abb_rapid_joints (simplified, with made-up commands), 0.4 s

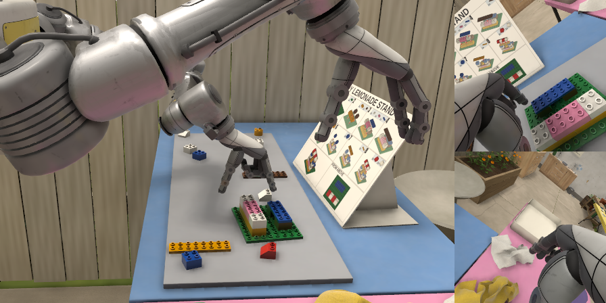R joints 62 73 -31 82 -107 81 -161, 689 -400 351, 0 0 -100, 100 0 0, 104, tips 9 -10 133, 25 112 135, 7 113 135, -11 113 131. L joints 66 33 -82 117 32 -93 104, 590 9 84, 0 0 -100, -99 -11 0, 73, tips 9 10 133, 17 -112 135, 6 -47 81, -11 -44 71. Torso joints 696. Base. Camera 447 -998 538, 9 94 -34, 100 -8 2
T_ROB_R: MoveAbsJ [62.2,72.9,-31.1,82.3,-106.9,81.3,-161.0], v10, fine, tool0;
T_ROB_R: g_MoveTo 103.7;
T_ROB_R: Set_thumb [8.8,-10.0,133.1];
T_ROB_R: Set_index [24.9,112.3,134.9];
T_ROB_R: Set_middle [6.5,112.7,135.3];
T_ROB_R: Set_ring [-11.4,113.1,131.3];
T_ROB_L: MoveAbsJ [65.9,33.4,-81.6,117.1,31.5,-93.4,104.3], v10, fine, tool0;
T_ROB_L: g_MoveTo 72.9;
T_ROB_L: Set_thumb [8.8,9.6,133.1];
T_ROB_L: Set_index [16.8,-111.6,134.5];
T_ROB_L: Set_middle [6.3,-47.3,81.3];
T_ROB_L: Set_ring [-10.7,-43.8,71.3];
Set_torso [696.3];
Set_base [0.0,0.0,0.0];

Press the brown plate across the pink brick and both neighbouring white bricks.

T_ROB_R: MoveAbsJ [62.3,72.9,-31.1,82.4,-107.0,81.3,-160.9], v10, fine, tool0;
T_ROB_L: MoveAbsJ [65.4,38.1,-82.0,118.6,30.7,-86.2,97.4], v50, fine, tool0;
T_ROB_L: g_MoveTo 57.1;
T_ROB_L: Set_thumb [11.0,-2.4,133.4];
T_ROB_L: Set_index [16.8,-100.5,134.9];
T_ROB_L: Set_middle [6.3,-47.3,80.3];
T_ROB_L: Set_ring [-10.7,-43.8,71.4];
